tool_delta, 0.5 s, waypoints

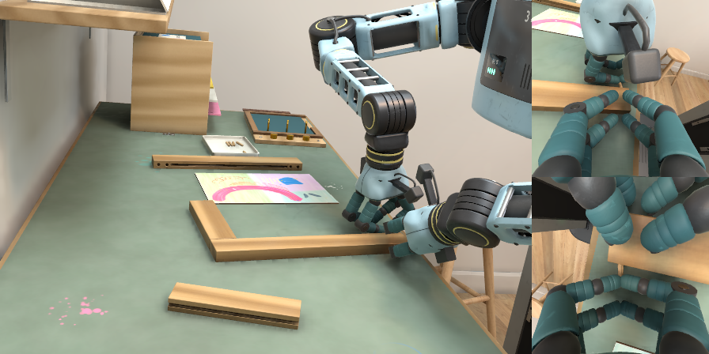R 234 397 968, 11 98 16, -87 17 -46, 0, tips 19 -6 109, 19 7 110, -19 5 108, -19 -5 109. L 259 367 883, -14 54 83, 95 -17 27, 4, tips 19 10 131, 19 -10 131, -19 -10 131, -19 10 131. Base. Camera 396, 3 31 95, 99 -10 0

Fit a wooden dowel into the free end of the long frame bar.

R491493502503491519500t500504497i500493495m500494496r500506496 L499499499t500500500i500500501m500497501r500500500 B500499500
